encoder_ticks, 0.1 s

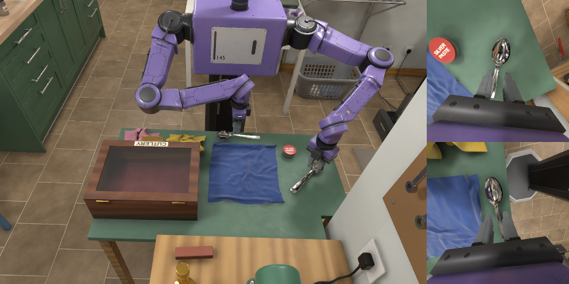R joints 59 19 89 124 -80 -120 55, 261 16 62, 0 0 -100, -100 1 0, 23. L joints 73 67 91 110 -74 -93 25, 459 299 64, 0 0 -100, 73 69 0, 26. Torso joints 834. Base. Camera 1150 -117 931, -68 3 -73, 0 100 4
2719,2269,3065,3463,1143,682,2669,23,2875,2813,3080,3296,1210,985,2332,26,834,0,0,2048

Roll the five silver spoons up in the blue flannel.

2711,2269,3062,3458,1131,687,2661,23,2870,2810,3076,3293,1202,994,2330,26,834,0,0,2048
